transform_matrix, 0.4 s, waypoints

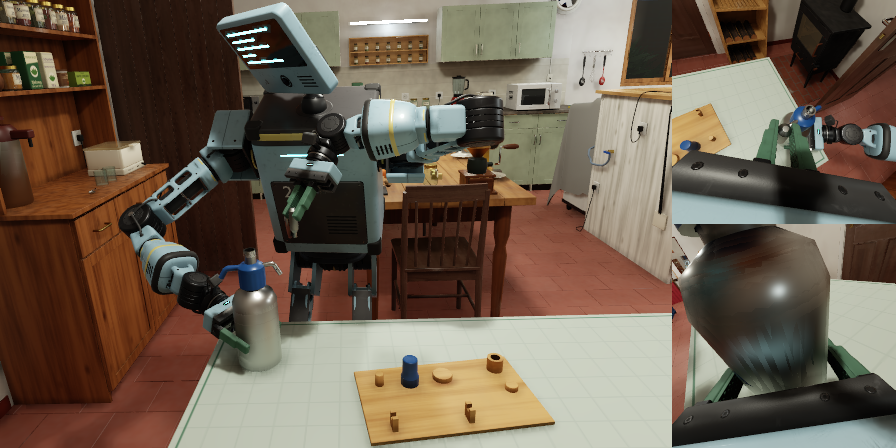R 503 -61 64, 37 88 -30, 92 -39 0, 96. L 457 21 332, 64 -34 -69, -47 -88 1, 16. Base. Camera 1352 265 610, -94 -16 -31, -16 99 -4
right matrix: 0.117 0.921 0.371 0.503 0.279 -0.389 0.878 -0.061 0.953 0.000 -0.302 0.064; gripper: 0.096
left matrix: 0.609 -0.469 0.639 0.457 -0.319 -0.883 -0.345 0.021 0.726 0.006 -0.687 0.332; gripper: 0.016
base: 0.000 0.000 0.000

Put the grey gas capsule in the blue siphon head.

right matrix: 0.118 0.921 0.370 0.502 0.280 -0.389 0.878 -0.061 0.953 0.000 -0.304 0.064; gripper: 0.080
left matrix: 0.533 -0.575 0.620 0.452 -0.379 -0.818 -0.433 -0.031 0.756 -0.003 -0.654 0.332; gripper: 0.000
